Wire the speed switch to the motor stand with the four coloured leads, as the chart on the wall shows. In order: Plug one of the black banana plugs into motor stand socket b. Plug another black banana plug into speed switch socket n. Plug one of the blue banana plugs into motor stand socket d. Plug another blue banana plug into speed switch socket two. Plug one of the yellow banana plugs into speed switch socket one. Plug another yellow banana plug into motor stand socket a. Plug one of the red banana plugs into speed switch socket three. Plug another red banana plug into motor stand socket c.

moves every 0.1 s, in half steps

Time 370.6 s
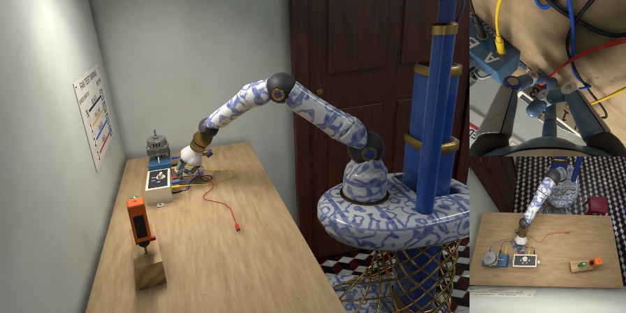C523 R427656585444581516513528405008t500491643i482490595m503506641e526567542

R486502492
hold
hold
R495500494
R502500494
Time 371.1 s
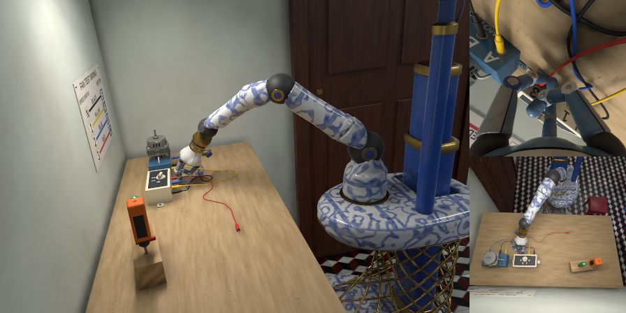C523 R427656585444581516513528405008t500491643i482490595m503506641e526567542

R505502494
R506502492
R505500494
R505500494
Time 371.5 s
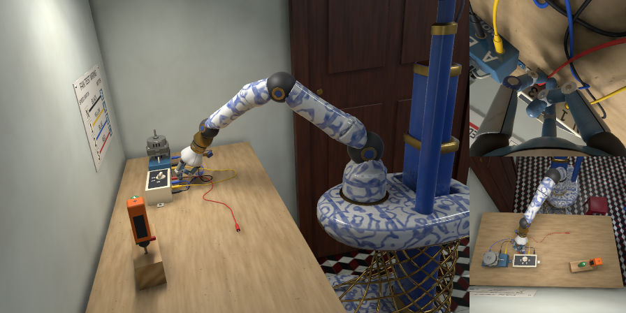C523 R427656585444581516513528405008t500490644i482490595m502506642e526566542

hold
R504500495498498499500
hold
hold
